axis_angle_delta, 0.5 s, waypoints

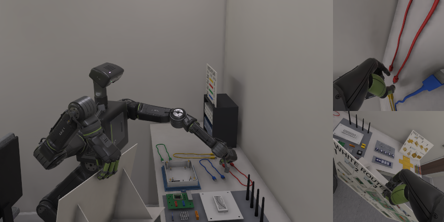R 321 -591 374, -27 1 -96, 96 0 -27, 0, tips 19 37 124, 22 49 125, 5 48 123, -13 46 121, -28 48 109. L 614 250 32, -40 58 -71, -83 -56 1, 17, tips 15 -24 124, 15 -69 125, 6 -43 75, -10 -40 66, -21 -39 59. Base. Camera 789 -1472 905, -27 91 -32, 96 28 -2

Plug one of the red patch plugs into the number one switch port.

right position: 0.0 0.0 0.1; rotation: -0.82 0.16 -0.55 0.4; thumb: 0.1 2.5 -1.1; index: -0.3 -1.8 -0.9; middle: 0.0 -0.4 -0.2; ring: 0.1 -0.2 -0.1; little: 0.0 0.0 0.0
left position: 0.1 0.4 -1.8; rotation: 0.06 -0.35 -0.93 0.4; gripper: 1.7; thumb: 0.0 0.0 0.0; index: 0.0 -0.1 0.0; middle: 0.0 0.0 -0.1; ring: 0.0 0.0 0.0; little: 0.0 0.1 0.0
base: 0.0 0.0 0.0
